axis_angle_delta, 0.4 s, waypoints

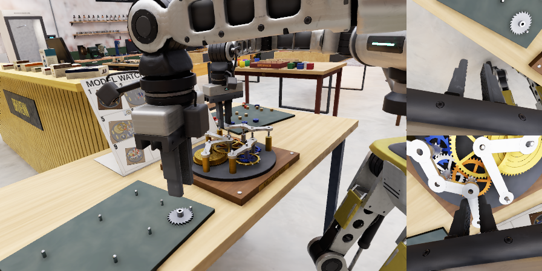R 449 -172 107, 0 0 -100, 90 43 0, 14. L 548 265 167, 0 0 -100, -40 -92 0, 22. Base. Camera 506 600 363, 1 -93 -36, -100 1 -7

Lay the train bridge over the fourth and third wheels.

right position: 0.0 0.0 -0.8; rotation: 0.56 0.81 0.18 0.1; gripper: 0.0
left position: 0.0 0.0 0.0; rotation: 0.71 0.65 0.26 0.1
base: 0.0 0.0 0.0
